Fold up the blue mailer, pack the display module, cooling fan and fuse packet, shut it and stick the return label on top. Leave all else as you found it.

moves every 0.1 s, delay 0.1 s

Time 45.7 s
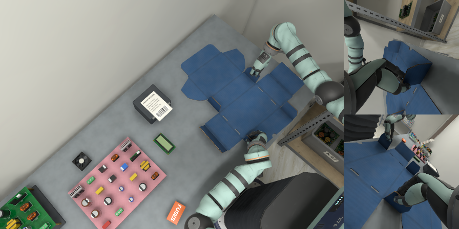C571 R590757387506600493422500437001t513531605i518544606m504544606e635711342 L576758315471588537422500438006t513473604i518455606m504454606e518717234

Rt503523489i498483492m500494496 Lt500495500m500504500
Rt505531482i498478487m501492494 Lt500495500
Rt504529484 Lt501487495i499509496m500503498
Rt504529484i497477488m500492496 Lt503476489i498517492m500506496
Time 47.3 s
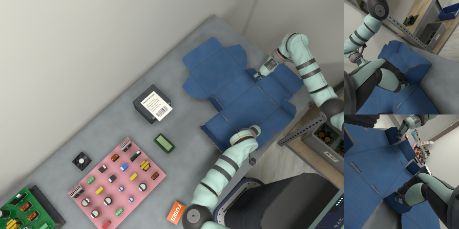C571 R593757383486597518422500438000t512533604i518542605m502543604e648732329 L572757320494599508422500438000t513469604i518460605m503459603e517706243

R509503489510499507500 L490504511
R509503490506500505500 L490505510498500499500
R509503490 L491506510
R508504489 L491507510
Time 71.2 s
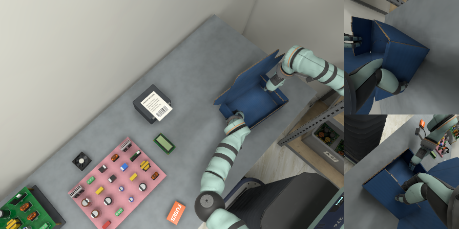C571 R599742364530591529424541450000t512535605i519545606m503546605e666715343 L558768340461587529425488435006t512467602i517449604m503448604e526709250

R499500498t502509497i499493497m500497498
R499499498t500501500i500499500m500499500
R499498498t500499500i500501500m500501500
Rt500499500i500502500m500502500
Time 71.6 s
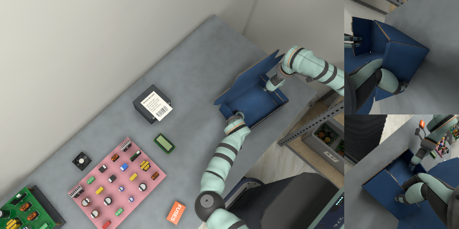C571 R599742364530591529424541450001t512533605i519546606m503547606e666715343 L558768340461588529425488435006t512467602i517449604m503448604e526709250

R499497499t500499499i500502499m500503499
R500496499t500499500i500503500m500503500
R502491501498500502500t501492499i500508499m500508500
R505485505497500505500t501485499i499512500m500513501
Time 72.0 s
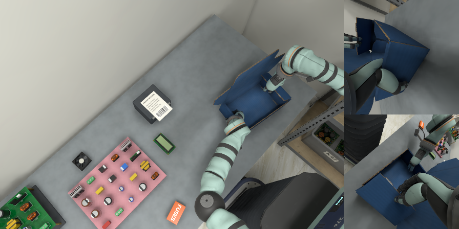C571 R599740364529592527423539449008t512530605i519550606m503551605e667714343 L558768340461588529425488435006t512467602i517449604m503448604e526709250

R509480510495500508500t502478498i499516500m500516500
R514478514493499510500t501481499i499517500m500518500
R523483522491499513500t500488500i500513500m500512500e515500496
R531492530489499515500m500505500e515505493
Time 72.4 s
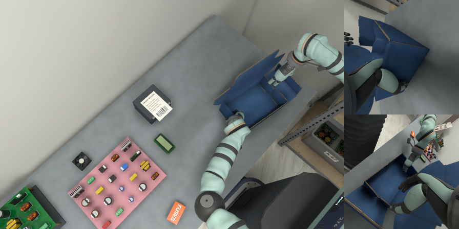C571 R605732371513598517419521445049t513508604i518569606m503571605e673712343 L558768340461588529425488435006t512467602i517449604m503448604e526709250

R536500534489499516500e514504494
R539506535489499516500e510501496
R539513533490499515500e504499499
R537520529491499514500e499497502
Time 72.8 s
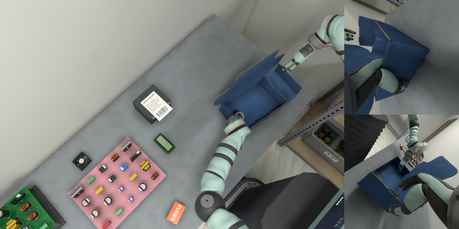C571 R621735386488599500418490443052t513507604i518572606m503572606e678713341 L558768340461587529425488435006t512467602i517449604m503448604e526709250

R531528519490498513500e493499503
R522534507490498514500
R510536495491499513500
R500534486492499512500
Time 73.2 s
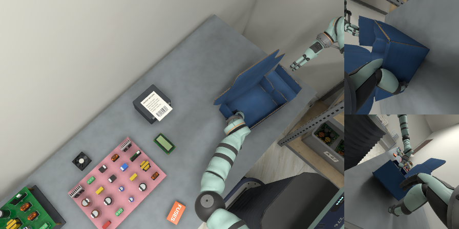C571 R630749390466593484425463445053t513507604i518572606m503572606e674714341 L558768340461588529425488435006t512467602i517449604m503448604e526709250

R490525483493499511500 L498502498t502494498i500506498m501504498
R481513482493499510500
R476501481494499508500
R475493481495499506500
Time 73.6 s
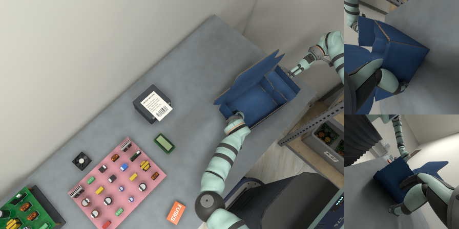C571 R624756383453585475432447449052t513507604i518572606m503571605e671719339 L558768340461588529425488435006t512467602i517449604m504448604e526709250

R475491480
R475492480499500501500
R478494480i500500499
R480495480i500500499
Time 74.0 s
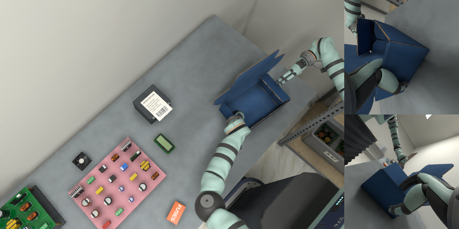C571 R613753374450582472435443450052t513507604i518571605m503571605e671727333 L558768340461588529425488435006t512467602i517449604m504448604e526709250

R482495482501500500500
R484496485502500498500m500501500e494511490
R485497488503500496500
R487497490505501493500m500501500
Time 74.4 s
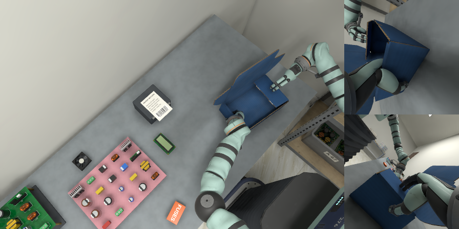C571 R605752368452584474433446449052t513507604i518572605m503571605e669732328 L558768340461588529425488435006t512467602i517449604m504448604e526709250

R492499493507501489500
R495501496509501487500
R496502497510501486500
R496503497510501485500
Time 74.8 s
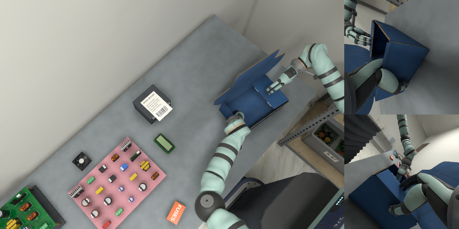C571 R603753366469594486424467444053t513507604i518572605m503572605e670732328 L558768340461587529425488435006t512467602i517449604m504448604e526709250

R496503497510501485500
R497503497510501486500
R498504497510501487500e496500501
R498503498508501489500
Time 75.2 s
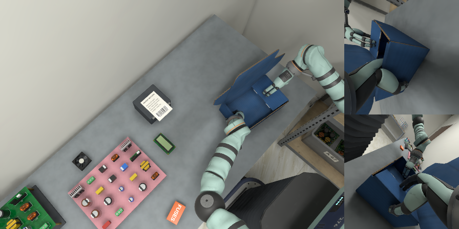C571 R603755366488599500419490443053t513507604i518572605m503572605e670731329 L558768340461587529425488435006t512467602i517449604m504448604e526709250

R498501498504501494500m501500500
hold
hold
hold
